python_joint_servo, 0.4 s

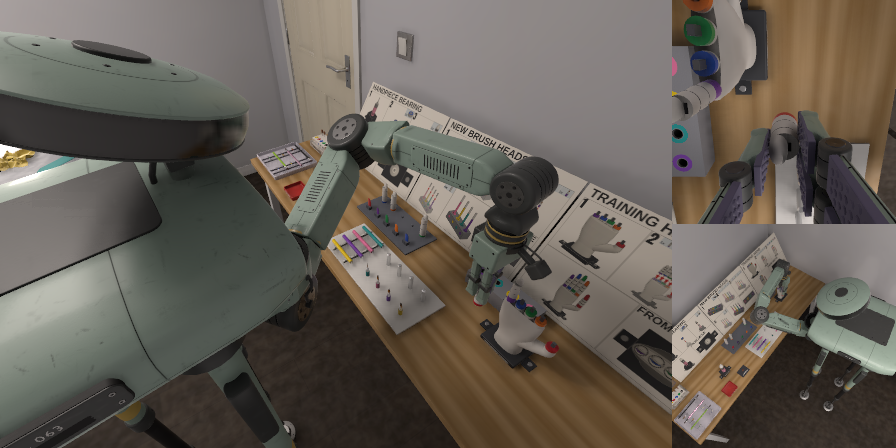R joints -32 112 71 116 61 97 7, 559 -207 180, 0 1 -100, -99 11 0, 19. Torso joints 603. Base. Camera 123 -383 723, 40 63 -67, 81 -58 -7
arm.servo_j([-0.562, 1.963, 1.237, 2.018, 1.069, 1.686, 0.131])
arm.gripper.move(0.019)
torso.move(0.603)
base.move(0.000, 0.000, 0.000)

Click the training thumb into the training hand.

arm.servo_j([-0.250, 1.968, 1.315, 1.851, 1.113, 1.688, 0.002])
arm.gripper.move(0.009)
